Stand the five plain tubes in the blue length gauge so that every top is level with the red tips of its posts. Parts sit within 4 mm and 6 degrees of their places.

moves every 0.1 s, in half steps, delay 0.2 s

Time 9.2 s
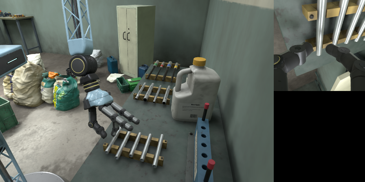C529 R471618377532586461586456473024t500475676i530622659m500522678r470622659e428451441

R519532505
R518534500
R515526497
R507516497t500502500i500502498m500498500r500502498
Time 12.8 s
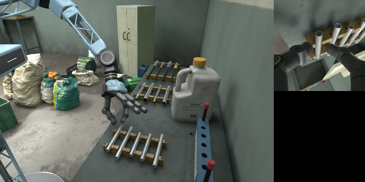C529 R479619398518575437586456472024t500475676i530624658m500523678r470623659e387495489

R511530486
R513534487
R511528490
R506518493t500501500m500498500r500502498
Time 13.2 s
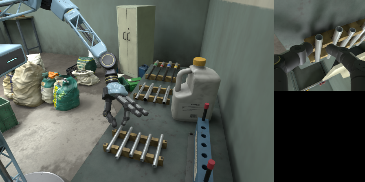C529 R480624396519575437586456473024t500475676i530624658m500523678r470622659e391499488

Rt500505500m500495500
R501502496
Rm500495500
Rt500505500m500495500
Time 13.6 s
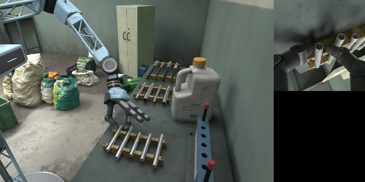C529 R481627395519575437586456473019t500477676i530624658m500520678r470622660e393501488

Rt500499500m500495500
Rt500499500m500495500
R500498498500500498500t500510496i500499500m500486494r500502498
R499496498503500495500t500522491i500496503m500472485r500498501
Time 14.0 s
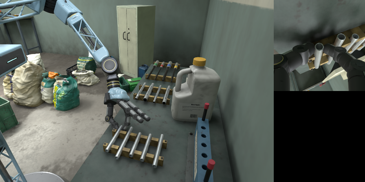C529 R481627394519575437586456473014t500479676i530624658m500516679r470621660e393501487

R496492499505500489500t500530485i500493506m500462476r500495504
R497488497507500479500t500528486i500493505m500463477r500493505
R495482497507502469500i500495504m500462477r500495504
R495478495509504463500t500527487i500495503r500497502
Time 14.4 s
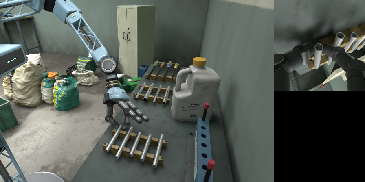C529 R481626394523576439583452472008t500482675i530615665m500513677r470614666e391498488

R493476496511504461500i500494504r500499500
R493476494511506461500
R493476494509506463500i500494504r500496502
R495474495509508463500r500493504
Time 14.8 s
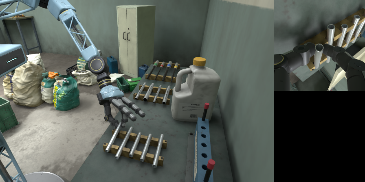C529 R480621394541571443567434466008t500482675i530608670m500513677r470608670e386493489

R496470493511508463500r500492504
R494460488514510464500
R494450488516512465500r500495503
R499442485516512467500i500501499r500494502
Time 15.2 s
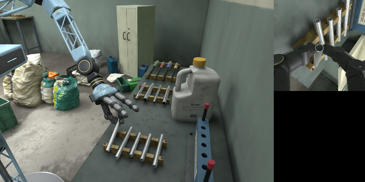C529 R480615393555563445546422457008t500482675i530604673m500513677r470601673e383488488

R505438481517514469500
R519440472521518472500i500500499r500497501
R535444463522520474500i500497501
R554448455523522479500i500496502
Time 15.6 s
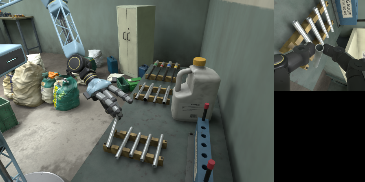C529 R480603389564556447522421444008t500482675i530604672m500513677r470594676e388474482

R564450447523522479500i500494503
R571452441523522479500
R576454438523522479500
R581456435523522481500i500497501
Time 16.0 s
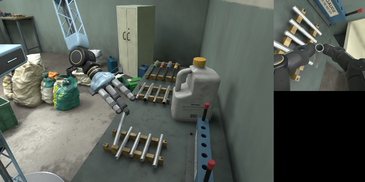C529 R492592379564554446500430429008t500482675i530599675m500513677r470595676e403461469

R583458433523522481500
R582462431523520481500
R582464431522520483500
R584464431522520483500
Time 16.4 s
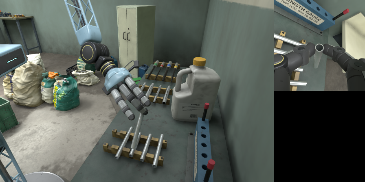C529 R508583366563554444478444420008t500482675i530595676m500513677r470595676e418451452

R585464434523520481500
R583470433523522479500
R582474431523522479500
R578482436523522479500
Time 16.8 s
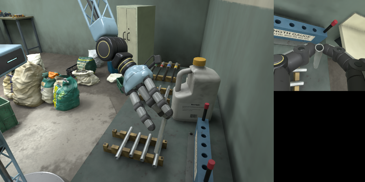C529 R526576351562555444459461417008t500482675i530595676m500513677r470594676e429447436

R573488441523522479500
R565496449523522479500
R553502457523520481500
R536506469518514486500
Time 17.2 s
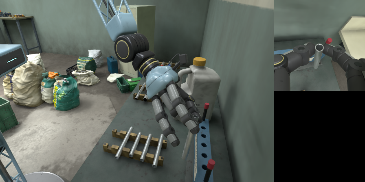C529 R542573337561555443441483421008t500482675i530595676m500513677r470594676e439448424

R523506481511508490500
R510502494505504495500
hold
hold
